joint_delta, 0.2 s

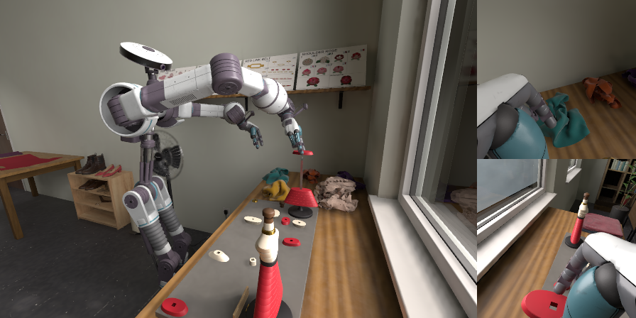R joints 116 10 -117 78 -96 103 -5, 788 -58 1151, 38 -10 -92, -26 -97 0, 24, tips 23 26 153, 22 85 155, 9 56 79. L joints 91 55 -86 133 47 -115 153, 572 244 1123, 38 -9 -92, -24 -97 0, 43, tips 22 -14 153, 22 -101 155, 9 -54 93. Torso joints 554. Base. Camera 639 -1113 1378, -14 96 -25, 99 14 -4

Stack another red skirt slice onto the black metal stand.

R496500499504498498506485t500510499i501491498m500500500 L500500500500500500500499t500500500i500500500m500500500 B500500500
